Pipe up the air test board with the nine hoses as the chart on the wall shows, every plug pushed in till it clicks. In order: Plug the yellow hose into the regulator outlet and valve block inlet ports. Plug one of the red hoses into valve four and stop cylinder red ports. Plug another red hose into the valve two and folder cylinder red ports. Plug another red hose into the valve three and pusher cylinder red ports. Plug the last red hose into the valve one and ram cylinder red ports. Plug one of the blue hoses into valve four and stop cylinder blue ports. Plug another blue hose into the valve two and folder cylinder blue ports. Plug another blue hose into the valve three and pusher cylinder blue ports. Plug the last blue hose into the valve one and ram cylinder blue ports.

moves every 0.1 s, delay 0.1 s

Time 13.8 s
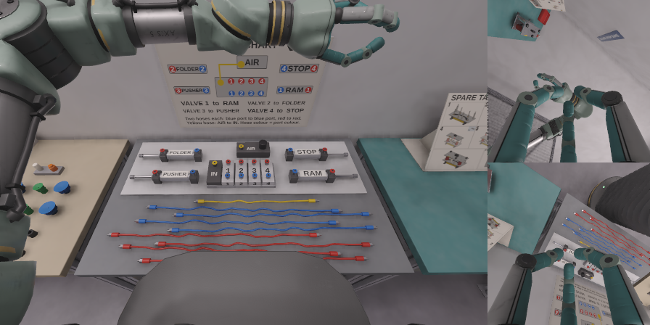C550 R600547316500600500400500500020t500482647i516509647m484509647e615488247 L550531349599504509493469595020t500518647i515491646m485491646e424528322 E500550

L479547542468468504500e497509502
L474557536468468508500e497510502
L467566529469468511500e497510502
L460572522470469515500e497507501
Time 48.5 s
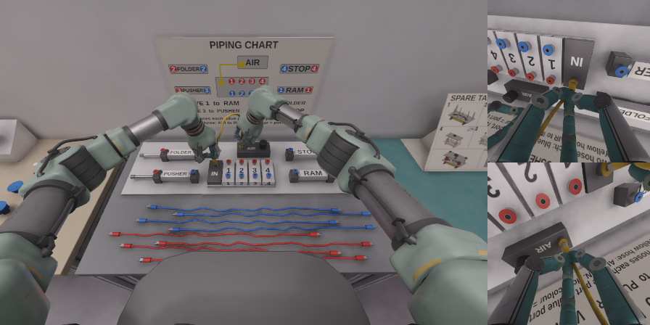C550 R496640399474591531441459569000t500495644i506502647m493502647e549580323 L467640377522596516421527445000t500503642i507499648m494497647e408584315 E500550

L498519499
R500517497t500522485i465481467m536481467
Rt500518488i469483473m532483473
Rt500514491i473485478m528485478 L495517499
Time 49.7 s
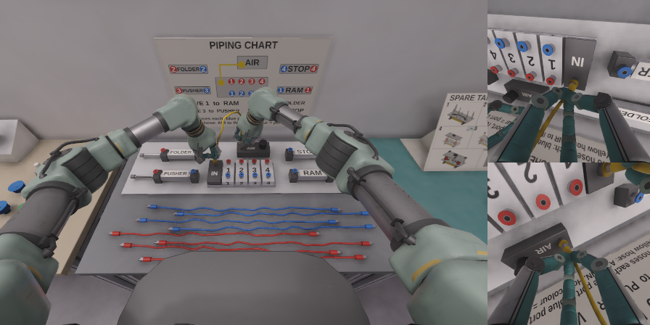C550 R495641400473591531441459569000t500495645i507506648m492505648e548581323 L468641378523596517422528445000t500503642i507498648m494497647e409585315 E500550

Rm512493494
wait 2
R500509497 L498508498
R499503498 L498503499
R499499498 L499498499
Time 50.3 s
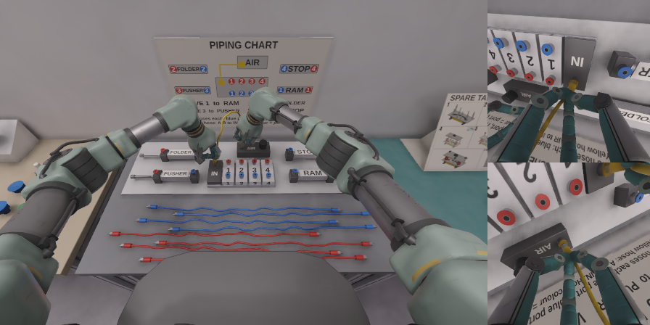C550 R495641399474591531441459569000t500495645i507506648m492505648e549581323 L468641377522596517421528445000t500503642i507498648m494497647e409585315 E500550

R500497498t500501499 L499496498t500483488i464519466m535520467
R500497497t500499500i494496496m507496496 L499496497t500482487i463519464m535520465
Rt500494501i501501498m500501498
Rt500491501i506504499m495505499
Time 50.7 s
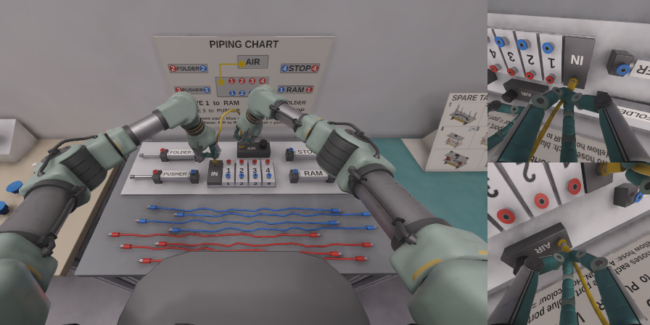C550 R495640398474592530440461570000t500492645i508503648m492503648e549580321 L468640376522596515421527444000t500503642i507498648m494497647e408583313 E500550

Ri507505499m494506499
R500498497i506505500m494506500 L500499498
Ri503502500m495505500
Rm498501500
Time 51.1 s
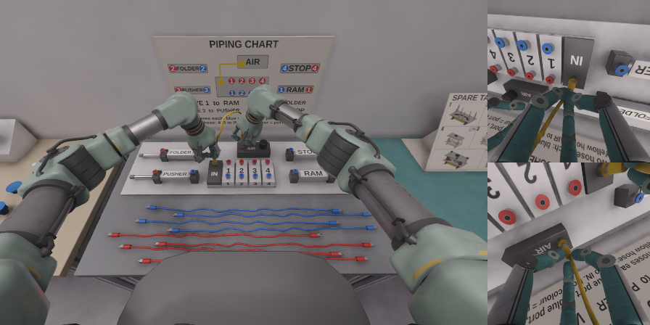C550 R495640398475592530440461570016t500484646i514508646m486508646e549580321 L468640375522596515421526444000t500502642i507498648m494497647e408583313 E500550

Rm500499500
R498496500
R496495501t500503500i497498500m503498500
R496495501t500504500i496498500m504498500
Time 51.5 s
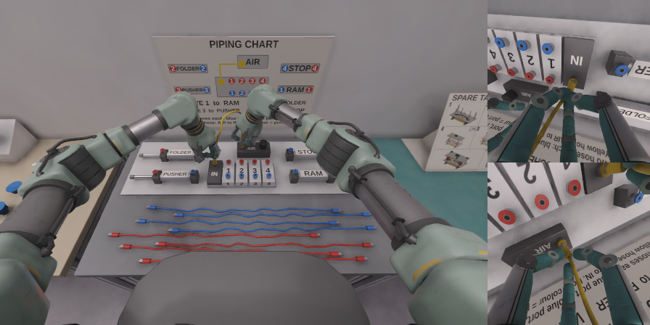C550 R495640398475592530440461570017t500484646i514508646m485508646e549580321 L467640376521596515421526444000t500502642i507498648m494497647e408583313 E500550

R498497500t500504500m504498500
Rt500504500i496498500m504498500
R501498498t500504500i496498500m504497500
Rt500505500i496498500m505497500
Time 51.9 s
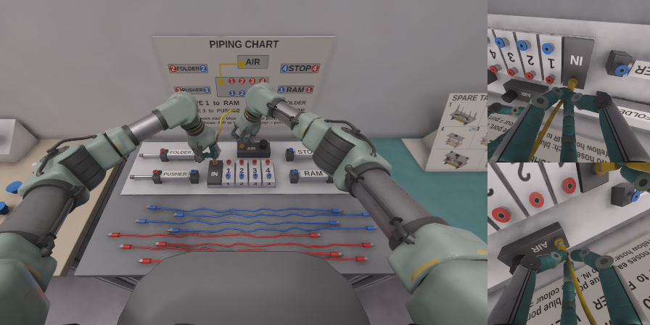C550 R494639399475592530440461570007t500489647i509505647m489507647e547579321 L468640376521596515421526444000t500502642i507498648m494497647e408583313 E500550

Rt500505500i496498500m505497500
Rt500506499i496497500m506496499
Rt500502499i495497500m502498499
Ri494497499
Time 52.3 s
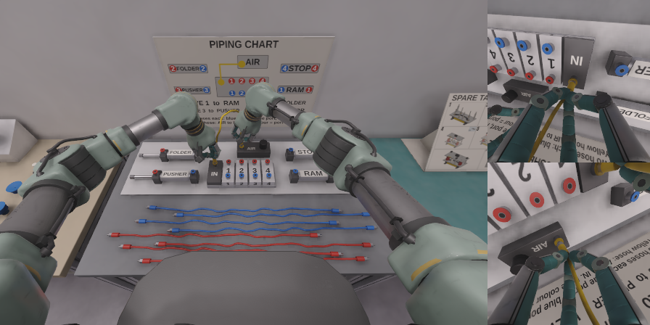C550 R494639399475592530440461570004t500490648i507504648m490507649e547578322 L467640376521596515421526444000t500502642i507498648m494497647e408583313 E500550

Rt500505498i497498498m505496497
Rt500510495i492495494m513493493
Rt500510496
hold
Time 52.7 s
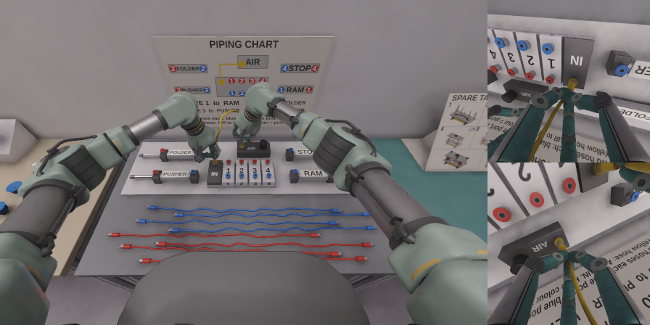C550 R494639399475592530440461570003t500490648i506504647m489506648e547578322 L468640376521596515421526444000t500502642i507498648m494497647e408583313 E500550

Rm512493494
R500501498
R501501498
R502501497
R503502496
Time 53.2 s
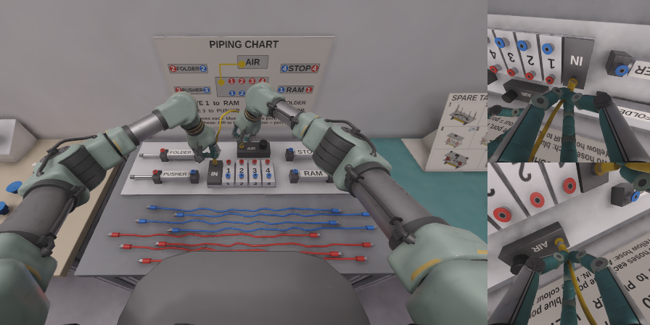C550 R494639399475592530440461570003t500491648i506504647m489507648e547578322 L467640376521596515421526444000t500502642i507498648m494497647e408583313 E500550

R504502495
R504503494
R504503495
hold
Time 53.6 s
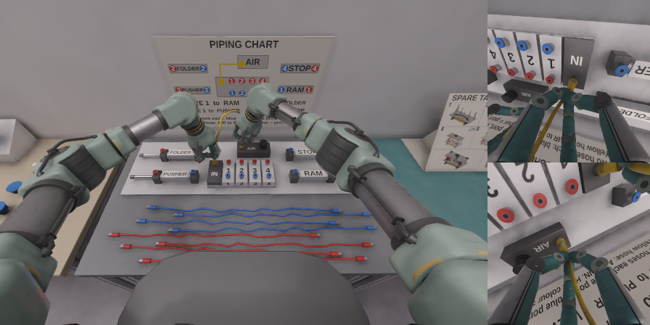C550 R495639398475592530440461570003t500492648i506504647m489507648e549579321 L468640376521596515421526444000t500502642i507498648m494497647e408583313 E500550

Rt500508496i491494495
Rt500509495i490493494m514491492
Rt500510495i489493493m515491492
Rt500511494i488492492m516490491
Rt500512493i487492491m517489490
R500504497t500513493i486491491m518489489
R500506497i485491490m519488489 L499501498
R500508497t500514492i484490489m520488487 L498505498
R501510497t500515492i483490489m521487487 L497506498
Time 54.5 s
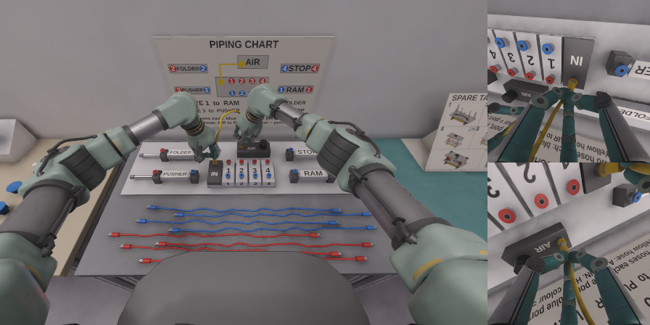C550 R495639398474592530440461570002t500492647i506503647m490507648e549580321 L467640376522596516421527444000t500502642i507498648m494497647e408584313 E500550

R501513496t500516491i482490488m522486486 L496503498
R501514497t500516491i482490487m523485485
R501516497t500517490i481489486m524485484 L496504498
R501516497i481488485m525484483 L497507499
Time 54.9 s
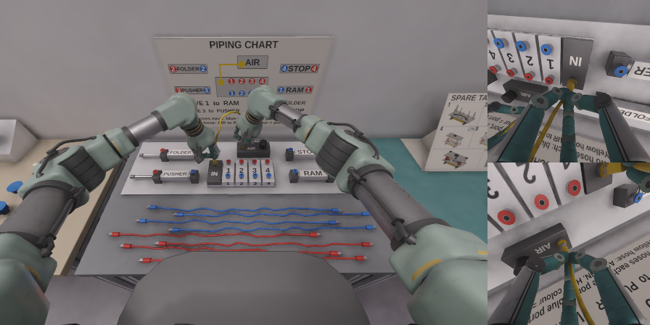C550 R495641399474592531440460570001t500493647i504503646m490508648e548580322 L467640376522596516421527445000t500502641i507498648m494496647e408584314 E500550

R502516497t500515492i483489488m522485486 L498510500
Rt500511494i488492492m518488490 L498512500
Rt500507497i493495496m512491494 L499514498
R502512498t500506497i494495496m512491495 L498514497
